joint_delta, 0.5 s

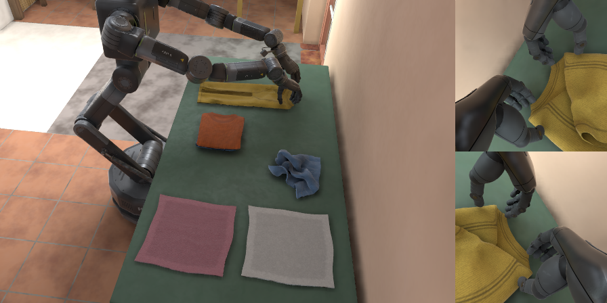R joints 67 2 -50 33 53 -51 -13, 685 -42 838, 0 0 -100, 83 55 0, 42, tips 15 19 124, 21 75 125, 4 76 125, -12 75 122, -28 78 109. L joints 66 11 -60 43 59 -51 -7, 679 87 837, 0 0 -100, -86 52 1, 42, tips 15 -18 124, 21 -75 125, 4 -75 125, -12 -76 122, -28 -78 109. Torso joints 310. Base. Camera 600 -1527 1878, -9 73 -68, 99 14 2

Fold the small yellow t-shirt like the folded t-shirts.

R483501493510473519546501t500500500i500500500m500500500r500500500l500500500 L488494498494484518523501t500500500i500500500m500500500r500500500l500500500 B500500500
